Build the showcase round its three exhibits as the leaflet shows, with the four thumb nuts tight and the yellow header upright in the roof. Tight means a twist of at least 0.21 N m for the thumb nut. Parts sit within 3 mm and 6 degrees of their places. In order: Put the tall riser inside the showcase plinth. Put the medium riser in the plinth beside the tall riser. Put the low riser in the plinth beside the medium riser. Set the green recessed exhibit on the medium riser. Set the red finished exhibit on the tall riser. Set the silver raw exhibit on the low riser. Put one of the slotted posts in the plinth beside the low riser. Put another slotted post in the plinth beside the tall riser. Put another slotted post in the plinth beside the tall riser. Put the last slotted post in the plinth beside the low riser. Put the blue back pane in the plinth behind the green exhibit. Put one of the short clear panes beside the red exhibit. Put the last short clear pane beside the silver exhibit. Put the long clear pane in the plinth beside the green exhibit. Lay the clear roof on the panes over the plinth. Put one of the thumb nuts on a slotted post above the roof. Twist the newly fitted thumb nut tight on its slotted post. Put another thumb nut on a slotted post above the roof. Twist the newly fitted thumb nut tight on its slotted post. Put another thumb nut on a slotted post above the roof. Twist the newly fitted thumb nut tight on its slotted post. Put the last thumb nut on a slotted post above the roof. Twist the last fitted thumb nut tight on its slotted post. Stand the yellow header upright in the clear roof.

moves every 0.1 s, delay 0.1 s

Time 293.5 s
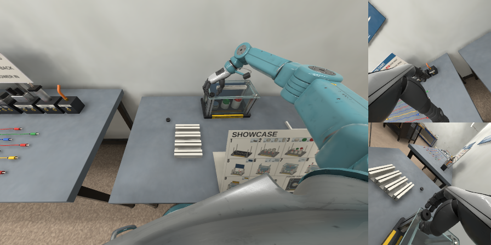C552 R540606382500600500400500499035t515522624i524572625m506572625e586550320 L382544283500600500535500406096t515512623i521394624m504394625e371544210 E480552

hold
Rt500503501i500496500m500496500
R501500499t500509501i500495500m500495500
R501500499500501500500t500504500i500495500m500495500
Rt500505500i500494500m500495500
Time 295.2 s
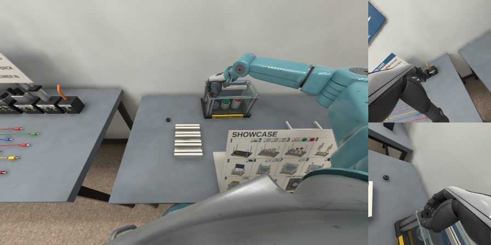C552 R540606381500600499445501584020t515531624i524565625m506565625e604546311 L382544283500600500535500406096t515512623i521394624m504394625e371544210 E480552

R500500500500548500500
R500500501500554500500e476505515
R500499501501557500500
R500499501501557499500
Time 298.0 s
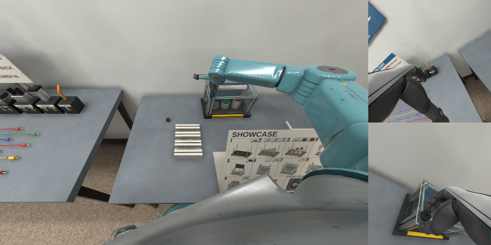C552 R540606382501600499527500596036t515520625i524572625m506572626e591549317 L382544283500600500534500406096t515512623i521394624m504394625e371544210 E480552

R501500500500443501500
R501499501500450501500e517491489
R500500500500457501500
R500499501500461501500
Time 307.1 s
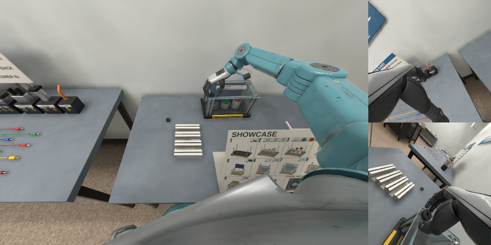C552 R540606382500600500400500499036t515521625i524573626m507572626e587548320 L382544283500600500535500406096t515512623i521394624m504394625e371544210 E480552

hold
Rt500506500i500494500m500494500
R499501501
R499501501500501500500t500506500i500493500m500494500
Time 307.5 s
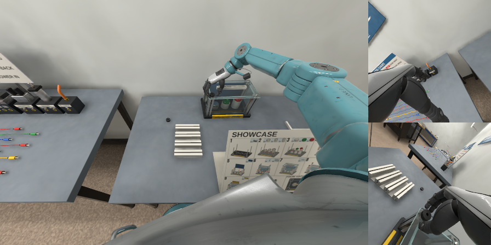C552 R540606382500600500400500498031t515524625i524570626m507569626e586548320 L382544283500600500535500406096t515512623i521394624m504394625e371544210 E480552

Rt500505500i500494500m500495500
Rt500502500i500498500m500499500
R500500500500501500500t500507498i499496498m500497498
R501501500500503500500t501513496i499493497m499494497
R500500500500505500500t502517494i499491497m499492496
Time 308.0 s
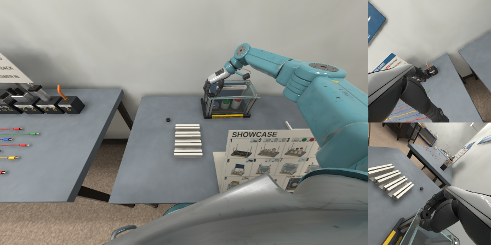C552 R540606382500600500400500500023t515527625i524565626m507565626e586548320 L382544283500600500535500406096t515512623i521394624m504394625e371544210 E480552

R501500500500515499500t502517495
R501500500500531499500t502511497i499493498m500494498
R500500499500542500500
R500499499501542501500t502513497i498492498
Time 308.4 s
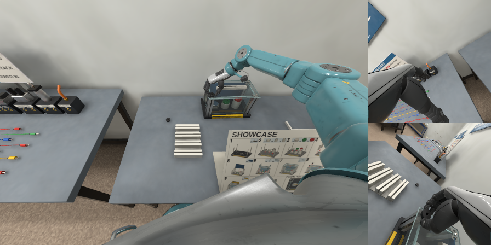C552 R540607382501600500403501523020t515529624i525565625m506564624e594547316 L382544283500600500534500406096t515512623i521394624m504394625e371544210 E480552

R500500499500539501500t502515496i498491498m500493498
R500500499500537501500t503517495i498490497m500492497
R499500499500536500500
R499500499500536500500
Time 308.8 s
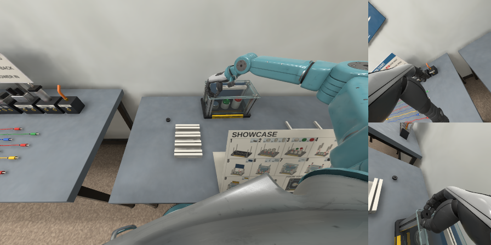C552 R540607382500600500436500577020t514529624i525565625m506564625e603542311 L382544283500600500535500406096t515512623i521394624m504394625e371544210 E480552

R499500499500538500500
R499500500500544500500
R498500500500550500500
R498499500501554500500
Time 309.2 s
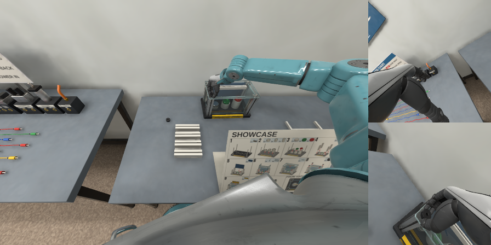C552 R540607382500600499480501598020t514529624i525564625m506564625e601543313 L382544283500600500535500406096t515512623i521394624m504394625e371544210 E480552

R498499501500556500500e460504521
R498499501500558499500
R498499501500558499500
R499499501500557499500t505518495m500493498e445506515
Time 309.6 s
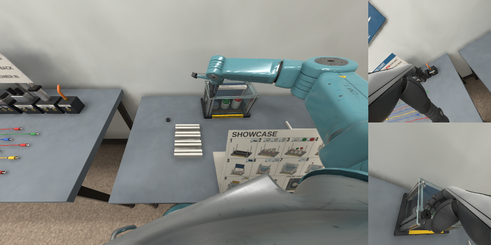C552 R540606382500600500564500577020t513529624i524564625m506564625e581546322 L382544283500600500535500406096t515512623i521394624m504394625e371544210 E480552

R499499501500557499500
R499499501500551499500
R499499501499543500500
R499499501499538500500t507517495i498492498
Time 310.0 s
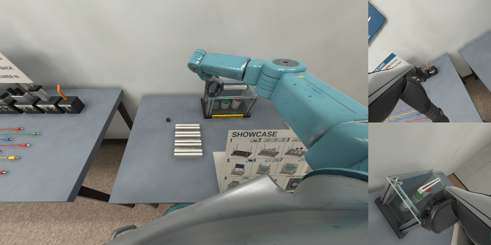C552 R540607382500600501598500519020t513529624i524563625m506564625e564548325 L382544283500600500535500406096t515512623i521394624m504394625e371544210 E480552

R499500500500527500500
hold
R499500500500503500500
hold
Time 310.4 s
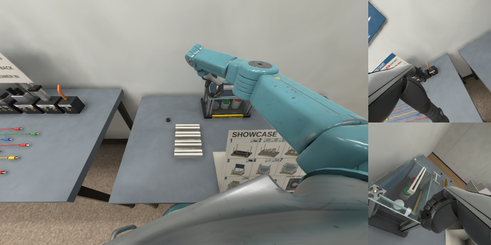C552 R540607382500600500598500481020t514529624i524564625m506564625e550549324 L382544283500600500534500406096t515512623i521394624m504394625e371544210 E480552

Rt506515496
Rt504510497i499495498m500495498
R500500501499499500500t501502500i500499500m500499500
R499500501499493500500t500499500i500501500m500501500
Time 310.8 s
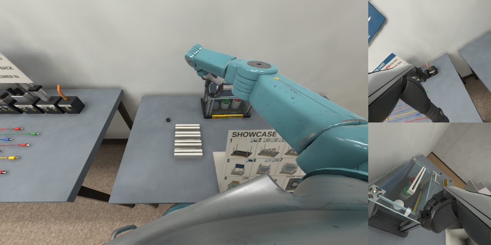C552 R540607382500600501598500481020t514529624i524564625m506565625e549549324 L382544283500600500535500406096t515512623i521394624m504394625e371544210 E480552

R499500500500480501500t500499500i500502500m500501500
R500500500500469501500t500498500i500502500m500502500e544496502
R500500499499461501500t500497500i500502500m500502500
R500500499498455500500t500493500i500506500m500506499
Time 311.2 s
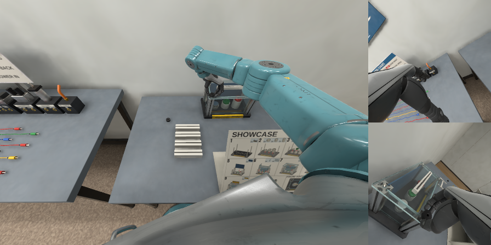C552 R540607382500600501600500506024t514527624i524566625m506567626e560549325 L382544283500600500534500406096t515512623i521394624m504394625e371544210 E480552

R500501498499452500500t501494500
R501500499500452500500t501496500m500503500e547491491
R500500498500464500500t501499500
R500500499499483500500
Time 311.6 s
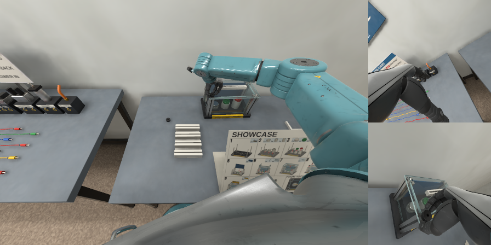C552 R540606382501600501570499572036t515521624i524572625m506572625e582545322 L382544283500600500535500406096t515512623i521394624m504394625e371544210 E480552

R499500500
R500500500500500501500
R500500500
hold
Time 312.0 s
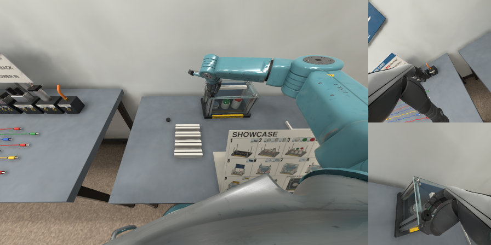C552 R540606382500600500563500577036t515521624i524572625m506572626e583545321 L382544283500600500535500406096t515512623i521394624m504394625e371544210 E480552

hold
hold
hold
R500501500
hold
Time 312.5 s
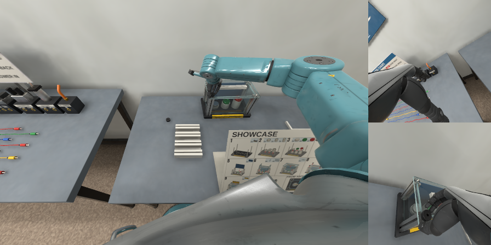C552 R539606382500600500564500577036t515521624i524572625m506572626e583545321 L382544283500600500534500406096t515512623i521394624m504394625e371544210 E480552

hold
Rt500501500i499499500m500499500
Rt500506500i499495500m500495500
R500499499500501500500t500510500i500495500m500495500
Rt500505500i500495500m500494500
Rt500504500i500495500m500494500
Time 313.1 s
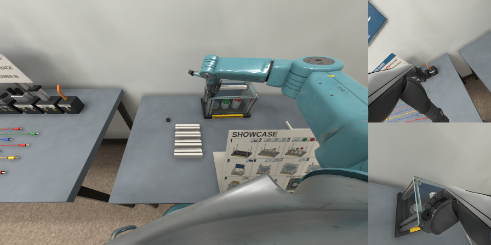C552 R539606381500600500564500577025t515527624i524568625m506568626e583545321 L382544283500600500535500406096t515512623i521394624m504394625e371544210 E480552

R500500500500501500500t500500499i500499500m500499500
Rt501506498i500497499m500497498
R500500499500503500500t501512497i499495498m500495497
R500500500500508500500t501515496i499493498m500492497
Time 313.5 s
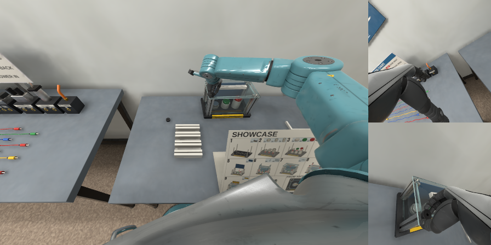C552 R539606381500600500565500576023t515528624i524566625m506566626e583545321 L382544283500600500535500406096t515512623i521394624m504394625e371544210 E480552

R500500500500523500500t501511498i499495499m500494498
R500499500500538500500i499495499
R499500500499545500500
R499500500499545500500t502511497e452504506
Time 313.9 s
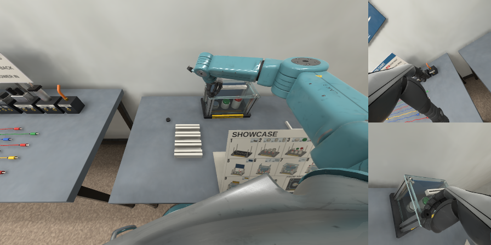C552 R539606382500600500585500553020t515530624i524565625m506566625e575547323 L382544283500600500535500406096t515512623i521394624m504394625e371544210 E480552

R500500500500542499500t502512497m500493498
R500500500500539499500t503513496i499493498m499492497
R500500499500529499500t503512496i499494498m499493497
R500500499500515500500t503513496m499492497
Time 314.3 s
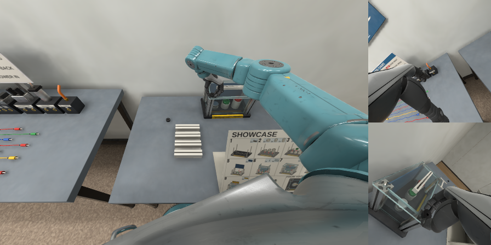C552 R539607382500600500600500493020t514530624i524565625m507566625e555549325 L382544283500600500535500406096t515512623i521394624m504394625e371544210 E480552

Rt503515495i498493498
Rt503516495i498492498m500492497
hold
Rt503512497i499494499m500494498
Rt501504499i500498499m500498499
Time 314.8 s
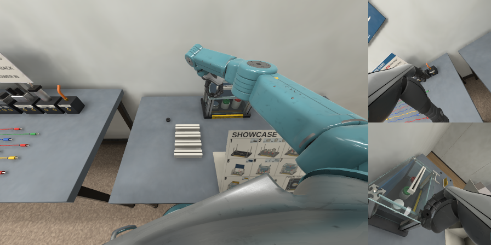C552 R539607382500600500598500480021t514530624i525565625m506566625e549549324 L382544283500600500535500406096t515512623i521394624m504394625e371544210 E480552

R500499500500499500500t500499500i500501500m500501500
Rt500499500m500501500
R500499500500496500500t500498500i499502500m500502500
R500500500500483500500t500498500i500502500m500502500
R500500500500470500500t500494500i500505500m500505500
R501500500500462500500i500505500e547495500
